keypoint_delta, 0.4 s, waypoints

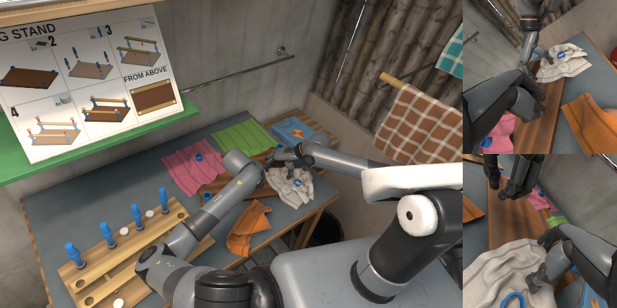R 245 895 795, -1 100 0, -87 -1 49, 72, tips 17 3 124, 28 91 125, 6 91 125, -17 92 121. L 131 849 689, 0 100 0, -56 0 -83, 10, tips 16 -34 123, 25 -60 124, 6 -60 124, -14 -60 121. Base. Camera 1730, 5 71 70, 100 -7 0

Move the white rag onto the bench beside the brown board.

R500503501489500505509500494t500506500i500494500m500495500r500495500 Lt500500501i500500500m500500500r500500500 B500500500
